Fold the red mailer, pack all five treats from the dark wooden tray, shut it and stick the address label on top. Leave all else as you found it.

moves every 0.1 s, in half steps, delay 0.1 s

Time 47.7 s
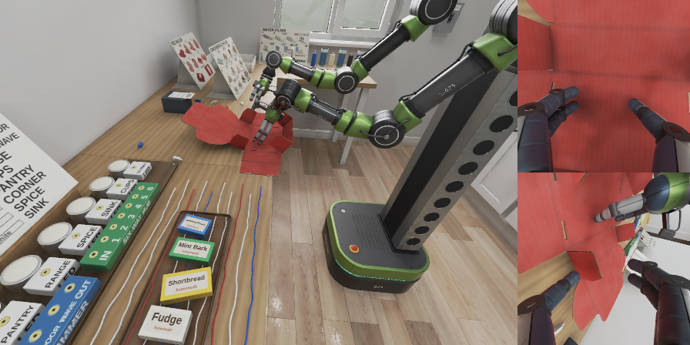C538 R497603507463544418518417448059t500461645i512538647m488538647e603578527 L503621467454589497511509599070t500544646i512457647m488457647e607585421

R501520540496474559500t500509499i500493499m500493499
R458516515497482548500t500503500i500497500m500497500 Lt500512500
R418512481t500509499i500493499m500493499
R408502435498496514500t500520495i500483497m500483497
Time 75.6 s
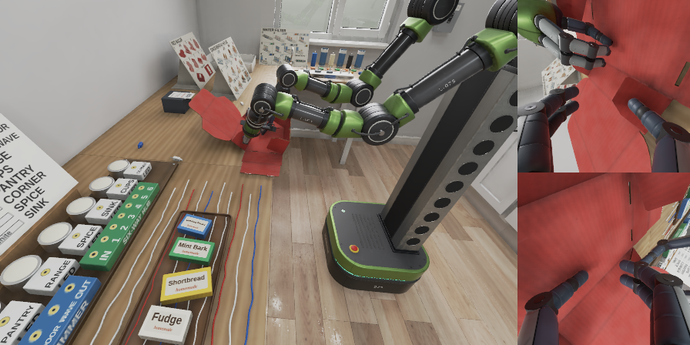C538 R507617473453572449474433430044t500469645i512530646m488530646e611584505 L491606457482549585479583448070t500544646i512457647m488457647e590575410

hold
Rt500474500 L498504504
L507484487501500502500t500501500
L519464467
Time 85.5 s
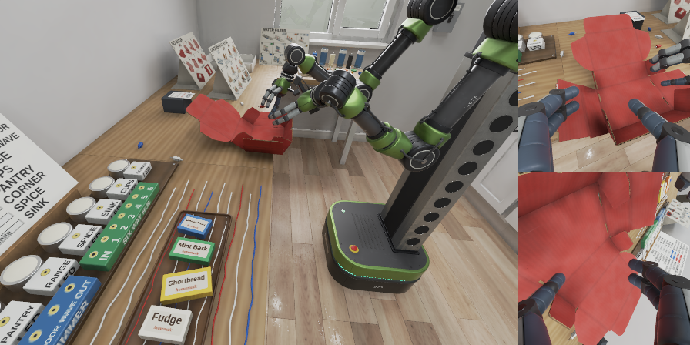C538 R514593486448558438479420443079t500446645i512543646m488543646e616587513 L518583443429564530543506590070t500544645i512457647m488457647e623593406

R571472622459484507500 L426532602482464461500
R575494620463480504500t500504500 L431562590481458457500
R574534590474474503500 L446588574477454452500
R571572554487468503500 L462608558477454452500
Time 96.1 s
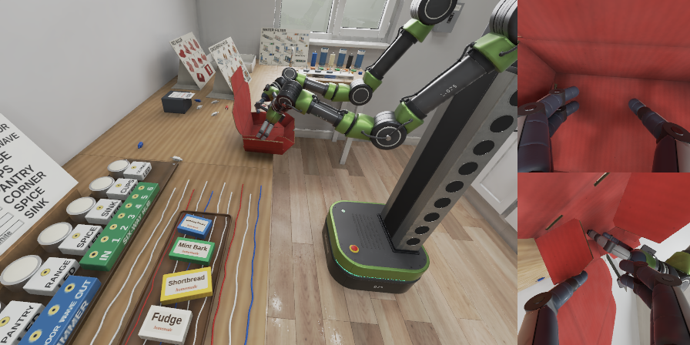C538 R511604496476526407584459466045t500468646i512530647m488531646e623590523 L504621465453588498512509599070t500544645i512457647m488457647e608586420

R504512486
R502514486497500500500
R500514487498500501500t500499500 Lt500510501
hold
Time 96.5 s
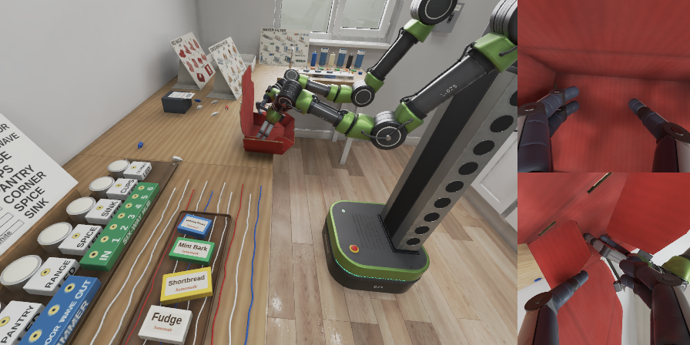C538 R512604494476526406585459467044t500469645i512530647m488531646e624590522 L504621465453588498512509599070t500544645i512457647m488457647e608586420

hold
Rt500497500
hold
hold
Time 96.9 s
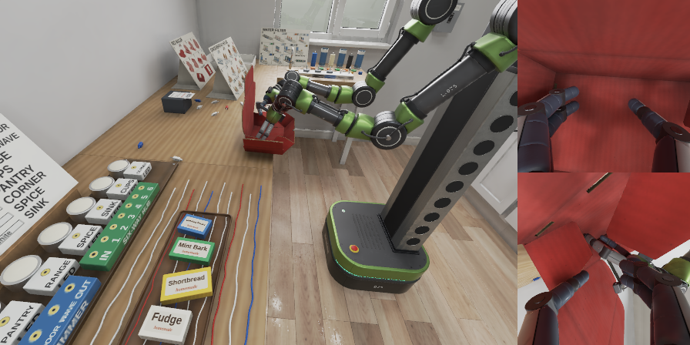C538 R512605493475525406586461467043t500470645i512530647m488531646e624591522 L504621466453588498511509599070t500544646i512457647m488457647e608586420

Rt500496501 L508484491490500500500
R499510498 L515440483490500503500
Rt500495501 L521396475492502506500
Rt500493501 L526364472492506512500t500498500
Rt500491501 L540380470485522520500t500492499
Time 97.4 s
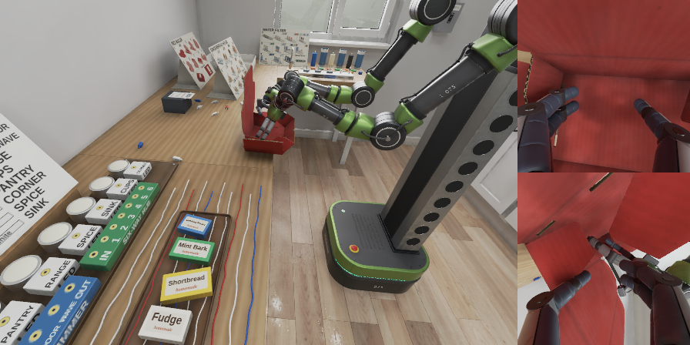C538 R511605493475525406586461467041t500473645i512530647m488531646e625591522 L506612463452587495512512599079t500554646i512457647m488457647e609586420

Rt500491501 L553408471476542527500t500491499
Rt500491501 L561442474466558532500
L564462477463566534500
Rt500491501 L566474481462570535500
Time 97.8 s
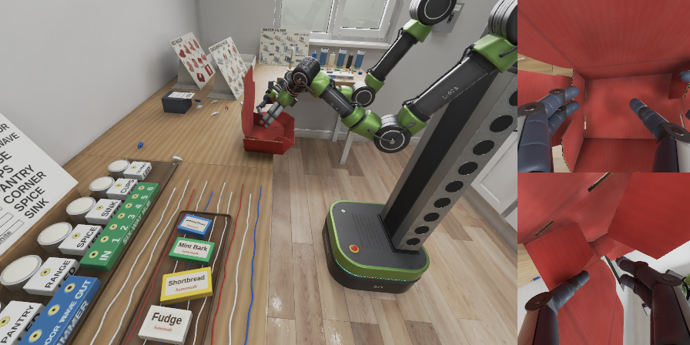C538 R511605493475525406586461467043t500470645i512530647m488531646e625591522 L512599460441581496526523594071t500545646i512457647m488457647e613588419

L566480481462570535500
Rt500491501 L566482481460570537500
L566486481460570537500
Rt500491501 L568492487460572537500
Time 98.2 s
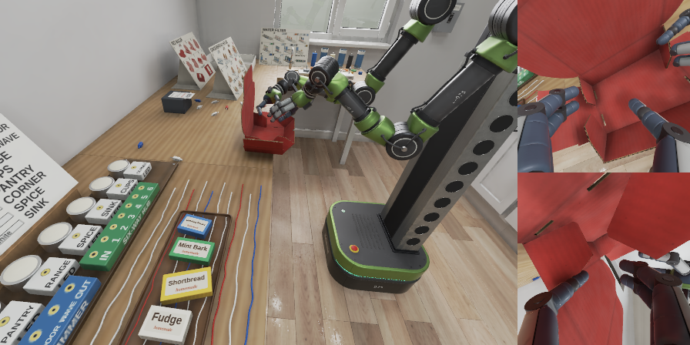C538 R511605493475525406586461467044t500469645i512530647m488531646e625591522 L521595457427568505550548572070t500545645i512457647m488457647e623593415

L571508492463568534500
L570542511471552525500
Rt500491501 L565576530482532516500
L548590544
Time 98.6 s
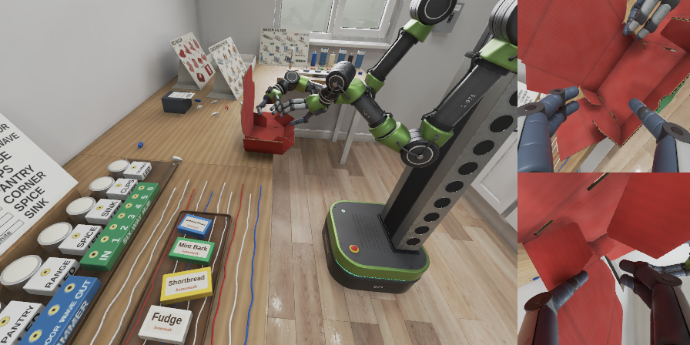C538 R511605493475525406586461467044t500469645i512530647m488531646e625591522 L533596456420556522559571539070t500544645i512457647m488457647e638597410

Rt500491501 L529584549
Rt500492501 L506554536
L487522523
L476496511
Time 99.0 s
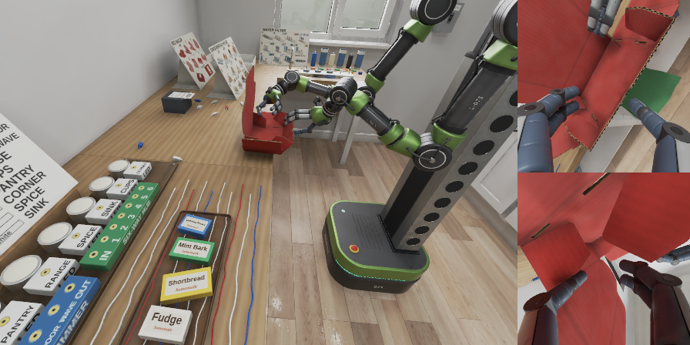C538 R511605493475525406586461467046t500467646i512530647m488531646e625591522 L537607462419554523559573535070t500544645i512457647m488457647e643597408

Rt500493501 L471486505
L470482504
L470480504
Rt500494501 L470480504
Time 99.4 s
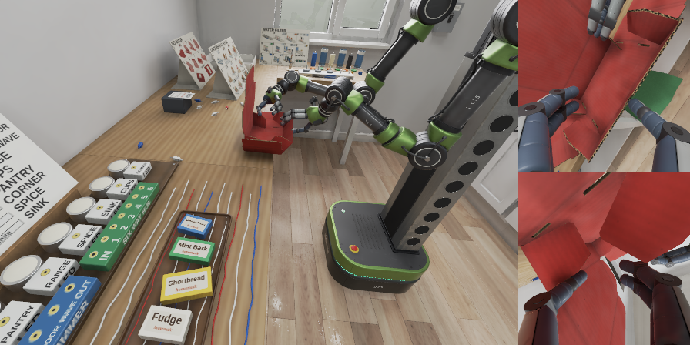C538 R511605493475525406586461467046t500467646i512530647m488531646e625591522 L533606464419554524559573535070t500544645i512457647m488457647e639597410

R503510500499498498500 L470482504
R504514499500496513500 L477486503
R507518499502494529500 Lt500499500
R507522499504492540500
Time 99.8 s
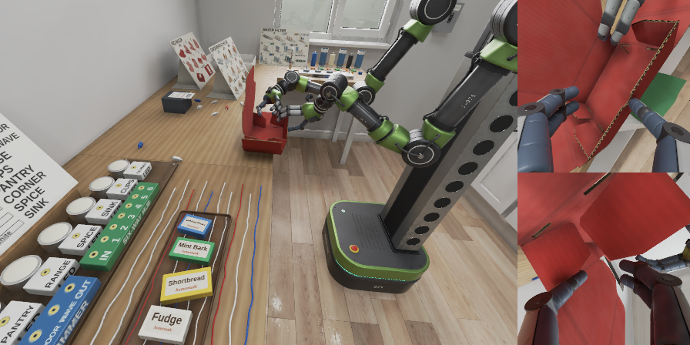C538 R511605493475525406587463467046t500467646i512530647m488531646e625591522 L529604464420554524559573535071t500545645i512457647m488457647e635596412

R508522501504492543500t500495500
R506522501504494537500 Lt500498500
R504520502502498532500t500496500
R502518499503500523500t500497500
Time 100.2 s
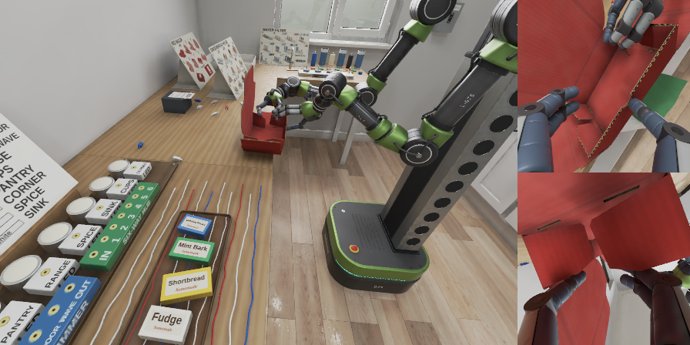C538 R512607493474521406595486471047t500466646i512530647m488531646e628592522 L528603465419554524559573535070t500545645i512457647m488457647e634596412

R502516499502500516500t500498500
R502516496502500509500t500500499m500499500
Rt500506498i500497499m500496499 Lt500501500
Rt500511498i500493499m500493499
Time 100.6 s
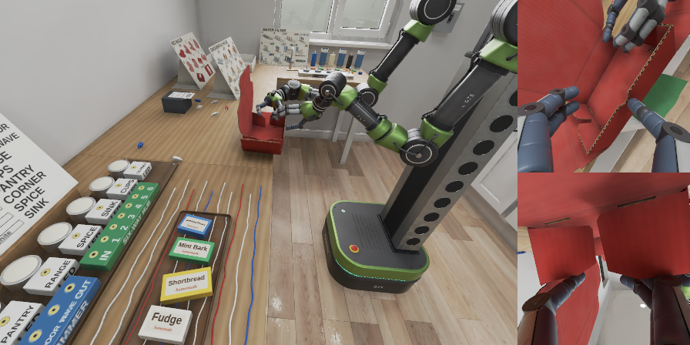C538 R512608493472520406595494470048t500465646i512530647m488531646e629592521 L528603465419554524559573535069t500543645i512457647m488457647e634596412

Rt500513497i500492498m500491498
Rt500509498i500496499m500495499
Rt500503500i500501500m500499500
Rt500498501i500504501m500503501
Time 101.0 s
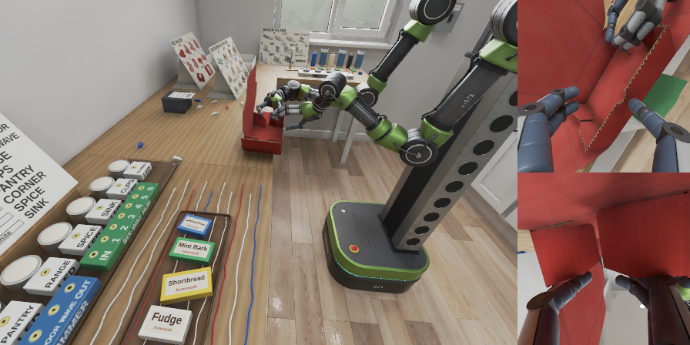C538 R512608493472520406595495470029t500476643i512522645m488523645e629592521 L528603465419554524559573535070t500544645i512457647m488457647e634596412

Rt500496502i500505501m500504501
Rt500496501i500506501m500504501 L503500498
Rt500496501m500504501
L503500498
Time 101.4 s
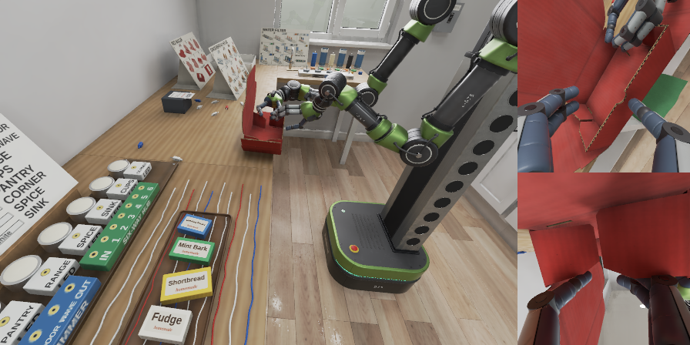C538 R512608493472520406595495470035t500473644i512525646m488526646e629592521 L528603465419554524559573535070t500544645i512457647m488457647e634596412

Rt500497501i500504501
hold
Rm500501500
hold
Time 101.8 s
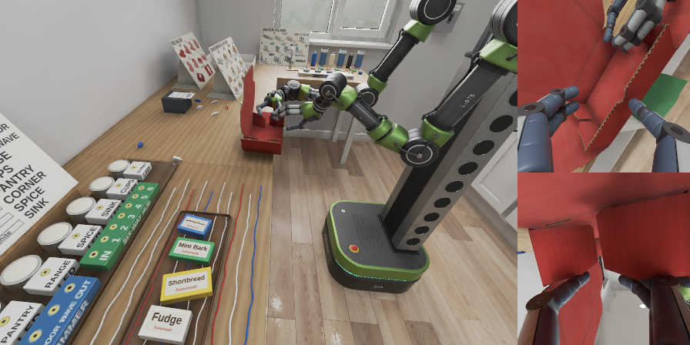C538 R512608493472520406595495470039t500471645i512527646m488528647e629592521 L528603464419554524559573535070t500544645i512457647m488457647e634596412

Rm500501500
Rt500498500 L509500475506498501500t500495500i500505500m500505500
R504510499 L521504437513494500500
R503510498 L530510397527486502500t500495500m500505500
R503510498 L533516371541476500500t500499500i500501500m500501500
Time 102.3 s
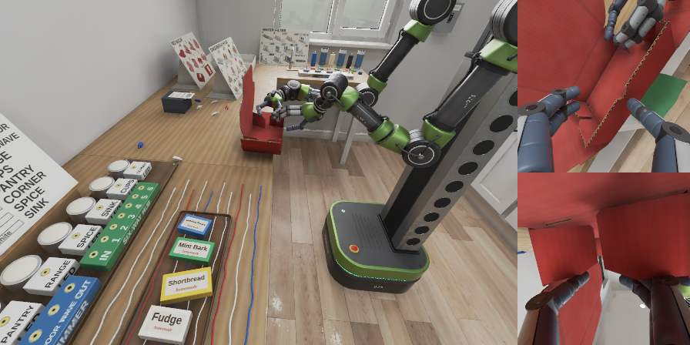C538 R512608493472520406595494470041t500470645i512527647m488529647e629592521 L529603462419554524559572537064t500541645i512460647m488460647e636596411

L530520358552468502500t500491499i500506499m500506499
R503510498498500501500 L528520355560462501500t500497500i500503500m500503500
L522522355565460502500t500491499i500507499m500507499
Ri500502500 L514526356571464502500t500502500i500500501m500500501
